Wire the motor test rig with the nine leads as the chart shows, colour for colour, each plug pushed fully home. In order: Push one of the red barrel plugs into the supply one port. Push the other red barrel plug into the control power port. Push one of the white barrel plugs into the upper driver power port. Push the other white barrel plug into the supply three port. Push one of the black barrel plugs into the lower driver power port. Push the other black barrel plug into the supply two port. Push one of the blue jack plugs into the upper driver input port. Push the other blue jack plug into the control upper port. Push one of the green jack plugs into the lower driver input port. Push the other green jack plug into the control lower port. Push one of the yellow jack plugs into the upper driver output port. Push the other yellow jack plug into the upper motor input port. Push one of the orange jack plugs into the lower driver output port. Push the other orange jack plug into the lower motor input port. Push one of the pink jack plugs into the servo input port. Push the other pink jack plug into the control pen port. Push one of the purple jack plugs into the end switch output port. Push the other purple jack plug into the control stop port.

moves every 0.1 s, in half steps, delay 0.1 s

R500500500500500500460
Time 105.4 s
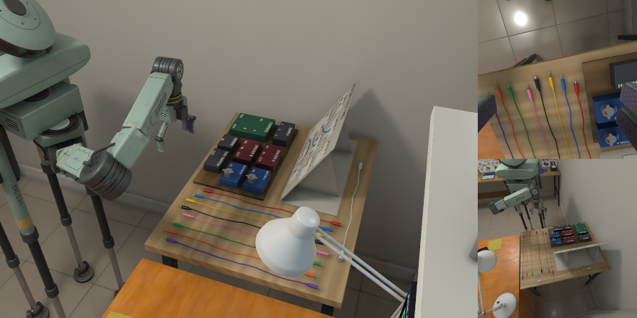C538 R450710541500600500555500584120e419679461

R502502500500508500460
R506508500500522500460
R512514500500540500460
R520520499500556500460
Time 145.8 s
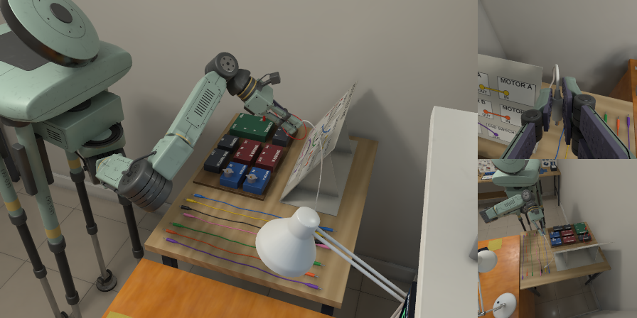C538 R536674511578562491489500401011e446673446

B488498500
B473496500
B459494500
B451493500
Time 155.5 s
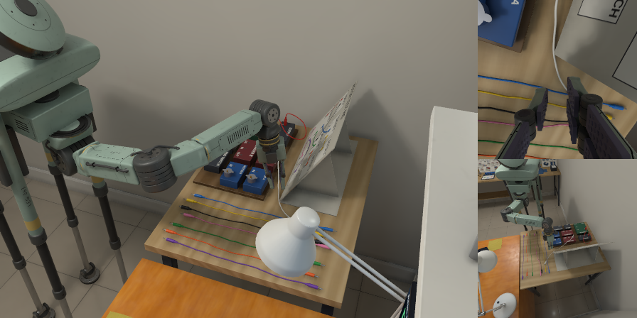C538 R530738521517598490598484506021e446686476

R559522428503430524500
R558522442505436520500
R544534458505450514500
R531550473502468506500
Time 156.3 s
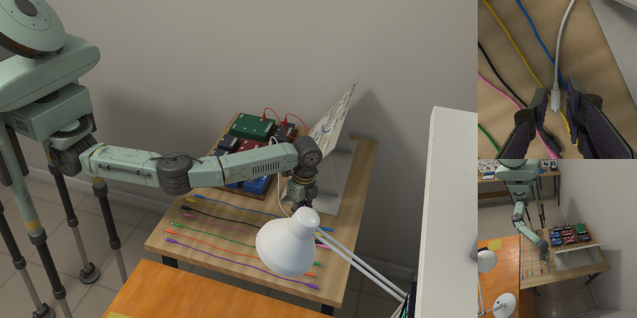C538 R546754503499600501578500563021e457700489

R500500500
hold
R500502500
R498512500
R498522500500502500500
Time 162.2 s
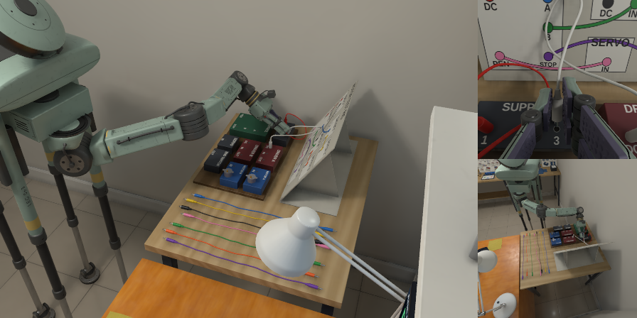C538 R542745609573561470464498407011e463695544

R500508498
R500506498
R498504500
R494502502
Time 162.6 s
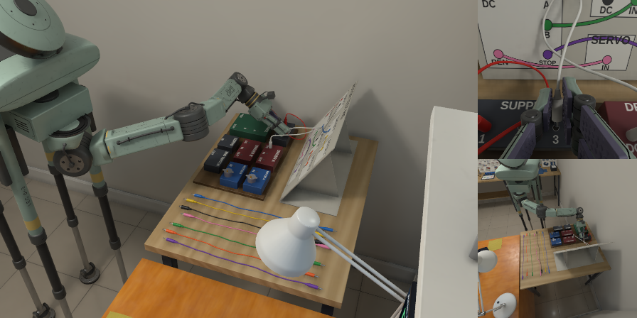C538 R542745609573561470464498407011e463696544

R490500502
R490498502
hold
hold
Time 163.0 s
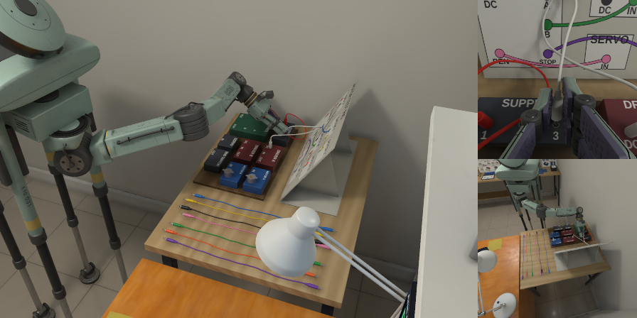C538 R541745609574561470464498407011e463695544

R496502500
hold
hold
hold
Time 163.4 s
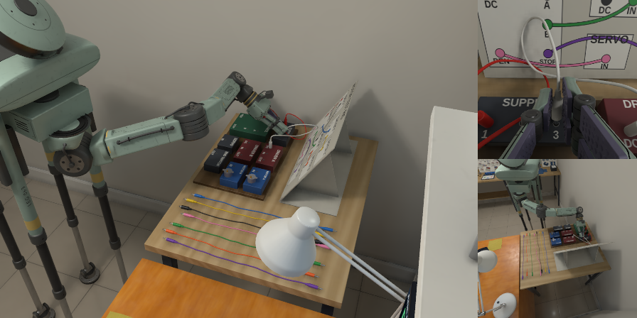C538 R541745609574561470464498407011e463695544

hold
R488500502
R482498507
R480500507
R480500505
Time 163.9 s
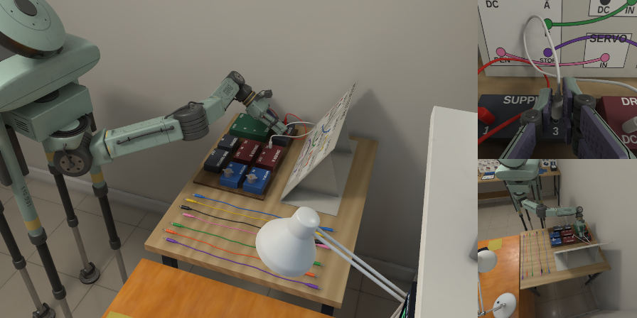C538 R539744610574561470464498407011e463695544

R486502503
R494506500
R498508500
R500510498
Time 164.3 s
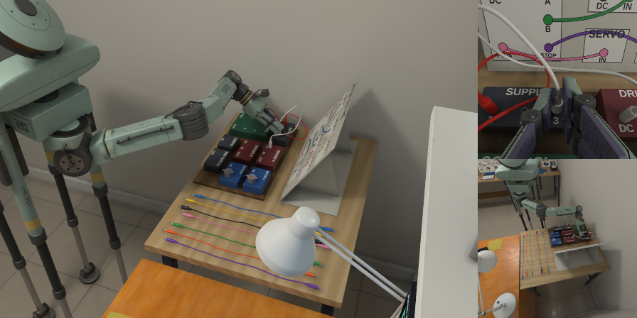C538 R537744611574561470464498407011e463694544

R500514498
R500516498
hold
hold
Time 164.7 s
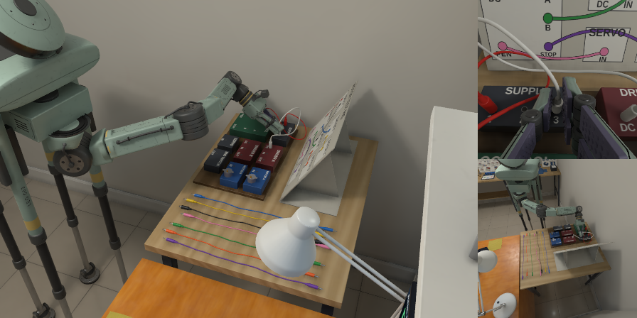C538 R537745611574561470464498407011e463695544

R502510498
R504508496
R504510496
R504514498
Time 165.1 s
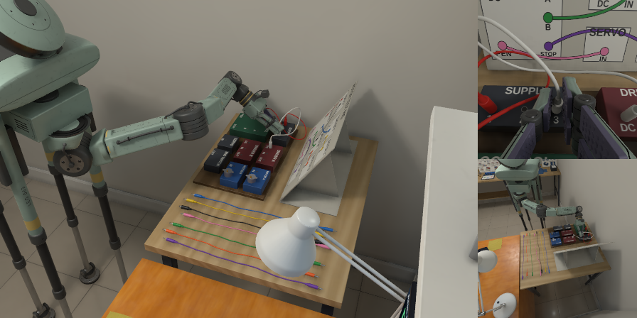C538 R537745611574561470464498407011e463695544

R502516498
hold
R502512498
hold
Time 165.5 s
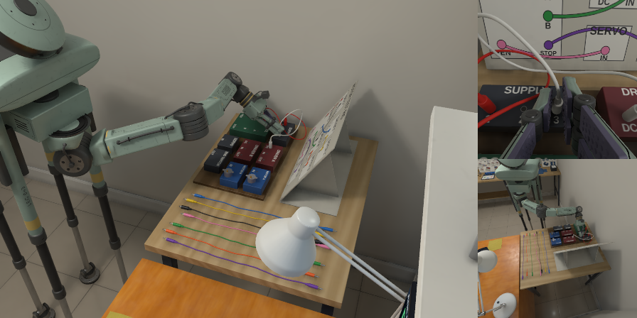C538 R537746611574561470464498407010e463695544

hold
R502508498
R502504498500500502514
R502504498500500502510
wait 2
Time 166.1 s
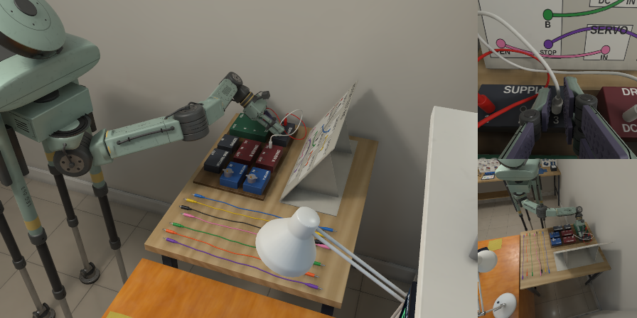C538 R537747611573561470464498407016e463696544

hold
hold
R482484507
R464464513500500502500
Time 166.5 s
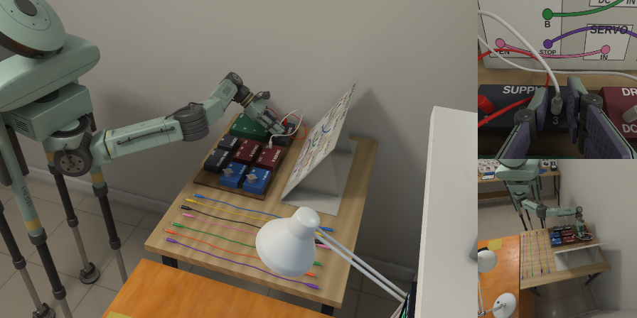C538 R537746610573562470464498407021e463696544

R455442516504500510500
R452428514509502522500
R446408510515502535500
R444400504520502547500
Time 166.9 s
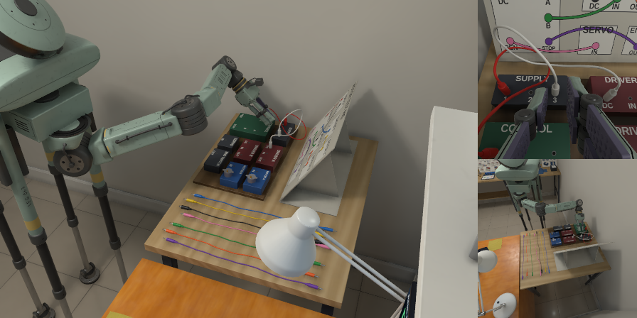C538 R527733614566571473464498407021e462689543

R435402484522502551500
R427418463520502549500
R428440439518502543500
R429460417515504537500
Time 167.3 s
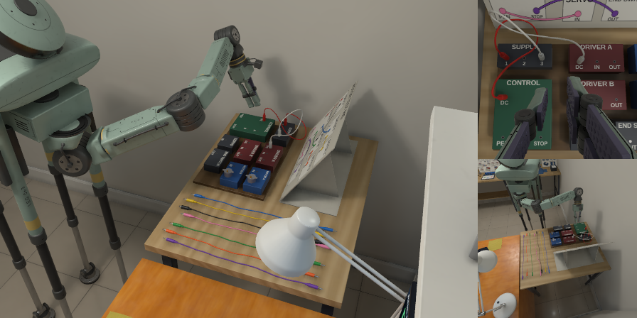C538 R512713609536592486463500407021e461681537

R432486400511504528500e492484384
R436504390507504520500e483488373
R442516386505504514500
R450524390504502512500e472504381
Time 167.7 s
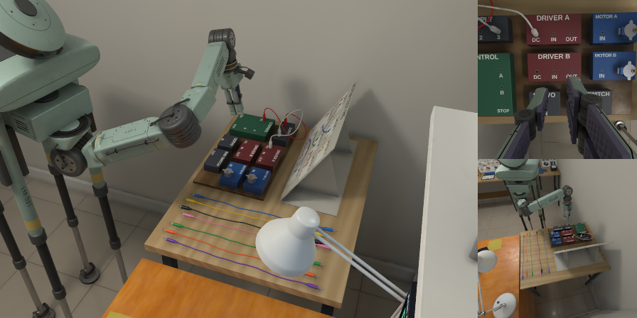C538 R498711587520598493461501408021e459678513

R448530388502502512500e458498379
R444530388502504510500
R442532390502504510500
R442536390502502510500e432508392
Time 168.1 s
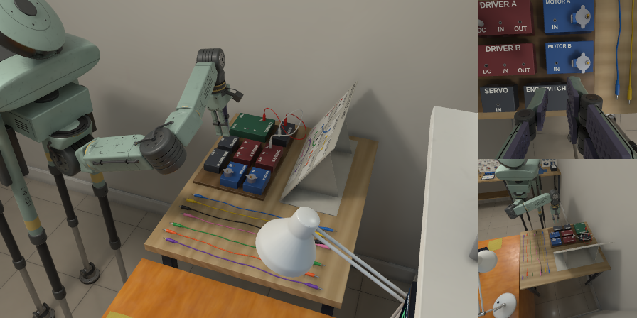C538 R486717563514599496459502409021e451679487

R444542394502502510500e424508399
R444546396502504510500
R440552400502504512500e419532411
R438556406502502510500e405516421
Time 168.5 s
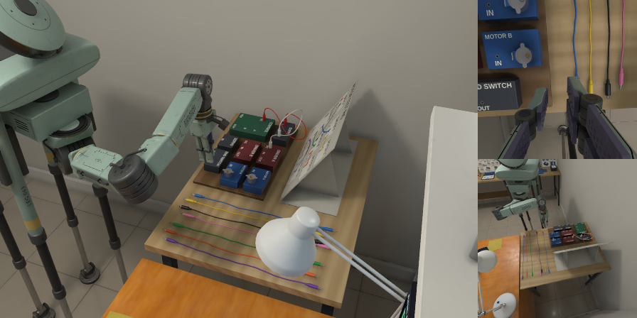C538 R474726541508600498457501410021e435684463

R437566410502502510500e401526426
R441570422502502510500e416546439
R456574442e438554456
R473572465500502504500e461544473
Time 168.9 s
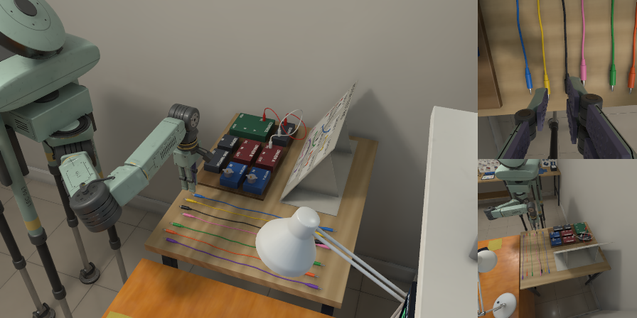C538 R461741522501600500456501410021e415691447

R487564484
R498550496
R500530502
R500510502
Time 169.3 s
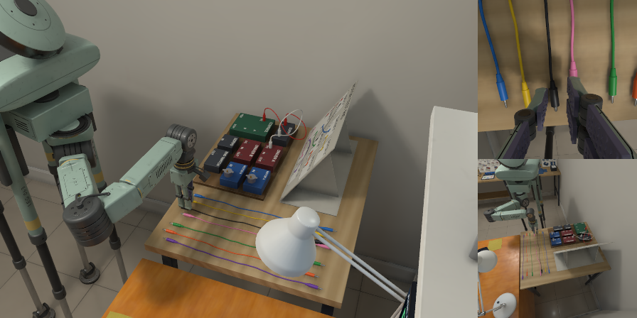C538 R458754519500600500455500411021e409699443

hold
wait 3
R502498498
hold
R500500500
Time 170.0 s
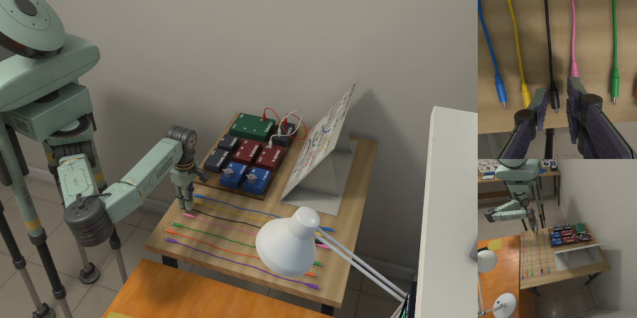C538 R458754519500600500455500411021e410699443

hold
hold
R504514506500488500496
R506528512500480500500
R504534512500484500500
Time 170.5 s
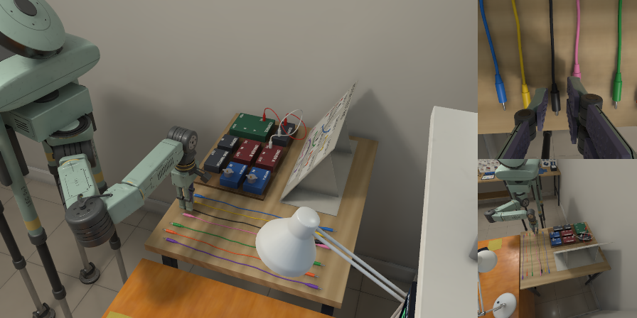C538 R459756520500600500461500408021e410700444

R500532506500492500506
R498518502
R500506500
hold
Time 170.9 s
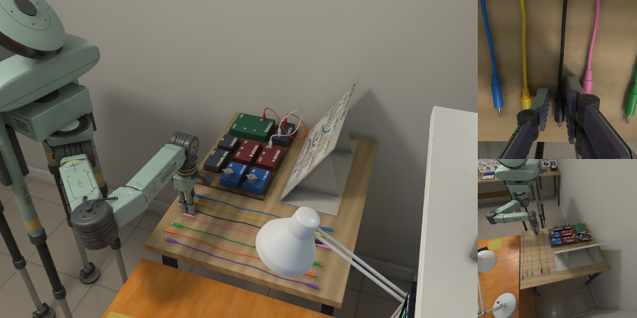C538 R459761521500600500466500406017e412703444

R500504500500500500492
R500504500500500500492
R500504500500500500492
R500502498500500500493
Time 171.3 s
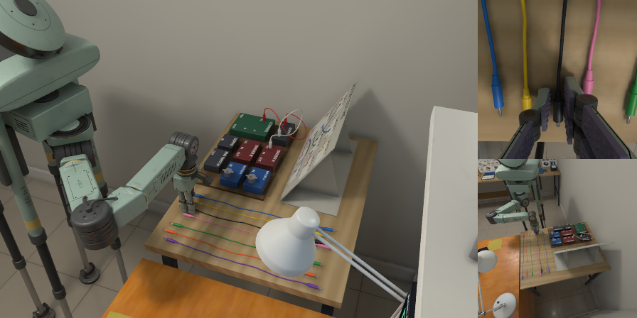C538 R459761521500600500466500406011e412703444

R500502498500500500494
R500502500500502500494
R500502500500502500495
hold
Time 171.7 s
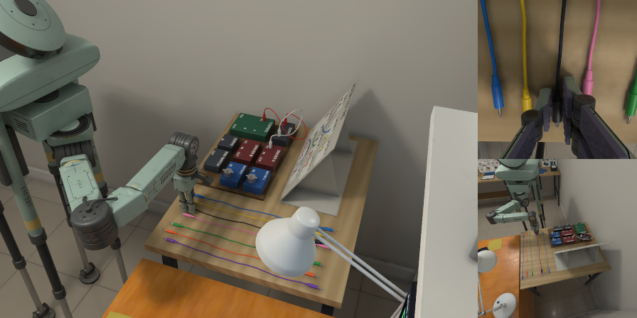C538 R459761521500600500465500406010e412703444

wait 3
R502476502
R504450510498500498500
R509434540492504490500
R517434573487506482500e578438555
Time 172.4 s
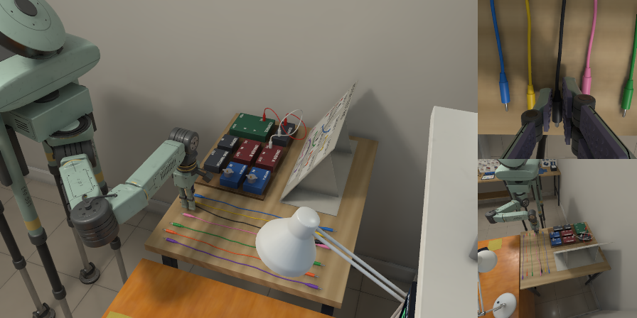C538 R460756522501600499465500406010e413700445

R526440595485508479500
R534446605483508477500
R540452607483508475500
R546456606485508473500
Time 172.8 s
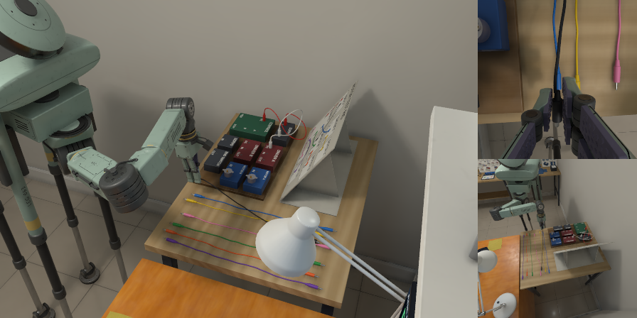C538 R465742541515598487460495409010e432684461

R552458606485510473500e575452631
R556462602485508473500e571484629
R560468602485508473500e557488632
R566472600487508470500e539480633
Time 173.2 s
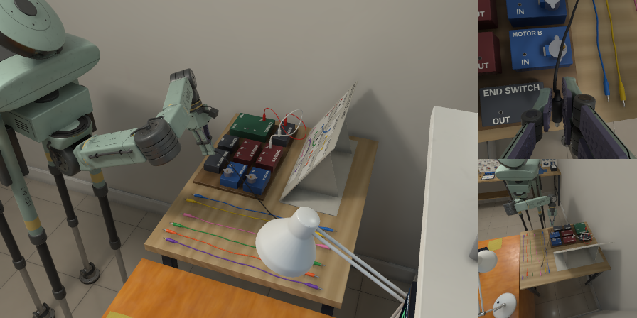C538 R476733565533591474452492413010e450673491

R568474598487506470500
R572476599487506470500
R578482597485506471500
R579490585485506469500
